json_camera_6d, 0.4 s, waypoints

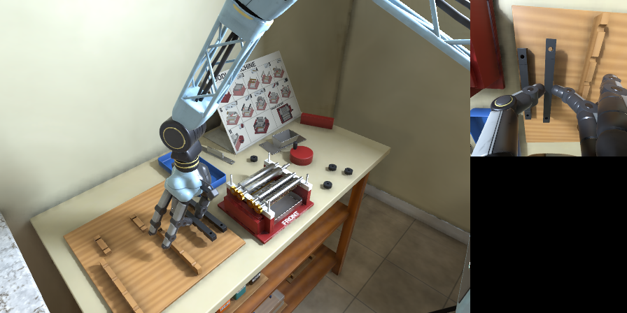R -117 166 874, 0 82 57, -73 39 -56, 10, tips 0 -19 175, 30 107 171, 0 15 177, -30 108 170. Base. Camera 697, -3 -81 -59
{"arm": {"position": [-0.117, 0.166, 0.874], "rotation": [0.687, 0.413, -0.598, -0.727, 0.393, -0.563], "gripper": 0.010, "thumb": [0.000, -0.019, 0.175], "index": [0.030, 0.107, 0.171], "middle": [0.000, 0.015, 0.177], "ring": [-0.030, 0.108, 0.170]}, "base": [0.000, 0.000, 0.000]}

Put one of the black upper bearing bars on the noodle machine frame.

{"arm": {"position": [-0.048, 0.103, 0.851], "rotation": [0.679, 0.418, -0.604, -0.734, 0.390, -0.556], "gripper": 0.000, "thumb": [0.000, -0.007, 0.171], "index": [0.030, 0.109, 0.170], "middle": [0.000, -0.004, 0.169], "ring": [-0.030, 0.099, 0.175]}, "base": [0.000, 0.000, 0.000]}
